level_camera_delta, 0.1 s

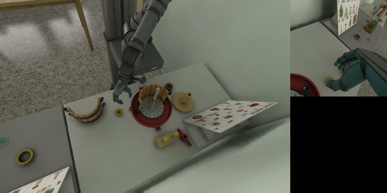R -29 572 288, 32 94 -6, -82 25 -52, 36, tips 13 15 104, 20 63 105, 5 64 105. Base. Camera 832, 10 88 47, 99 -11 0

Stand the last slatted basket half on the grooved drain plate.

R477512487503477502499t500500500m501500500 B500500500
